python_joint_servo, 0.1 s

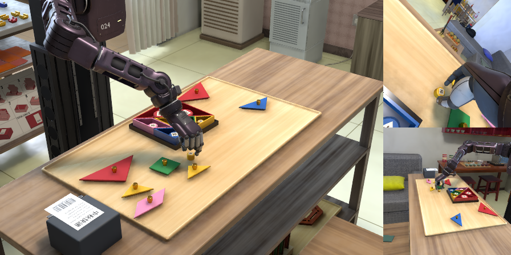R joints 93 41 -122 87 54 -37 69, 599 -194 38, 0 0 -100, 100 5 0, 16, tips 13 20 105, 13 59 106, 5 37 62, -9 33 55, -18 33 50. Torso joints 616. Base. Camera 1377 -1167 838, -54 68 -51, 79 62 -1
arm.servo_j([1.625, 0.721, -2.136, 1.517, 0.944, -0.648, 1.197])
arm.gripper.move(0.016)
arm.move_thumb(0.013, 0.020, 0.105)
arm.move_index(0.013, 0.059, 0.106)
arm.move_middle(0.005, 0.037, 0.062)
arm.move_ring(-0.009, 0.033, 0.055)
arm.move_little(-0.018, 0.033, 0.050)
torso.move(0.616)
base.move(0.000, 0.000, 0.000)

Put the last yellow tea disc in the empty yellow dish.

arm.servo_j([1.598, 0.716, -2.131, 1.503, 0.919, -0.638, 1.211])
arm.gripper.move(0.009)
arm.move_thumb(0.013, 0.025, 0.105)
arm.move_index(0.013, 0.053, 0.106)
arm.move_little(-0.018, 0.033, 0.049)
